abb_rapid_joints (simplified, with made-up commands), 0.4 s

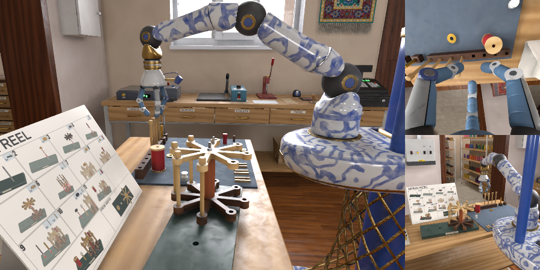R joints -5 52 -24 56 20 75 -71, 660 -60 202, 0 0 -100, 56 83 0, 36, tips 0 -26 146, 22 13 146, -23 13 146. Torso joints 583. Base. Camera 419 904 405, 7 -96 -28, -100 -7 0
MoveAbsJ [-5.2,52.5,-24.0,55.6,19.6,75.5,-70.9], v10, fine, tool0;
g_MoveTo 35.5;
Set_thumb [0.0,-25.9,146.1];
Set_index [22.1,12.6,146.2];
Set_middle [-22.7,12.7,146.4];
Set_torso [583.4];
Set_base [0.0,0.0,0.0];

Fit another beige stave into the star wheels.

MoveAbsJ [0.9,60.8,-23.8,40.6,20.7,81.2,-67.7], v150, fine, tool0;
g_MoveTo 35.8;
Set_thumb [0.0,-25.8,145.9];
Set_index [22.1,12.7,146.1];
Set_middle [-22.3,12.5,146.2];
Set_base [0.1,0.0,0.0];
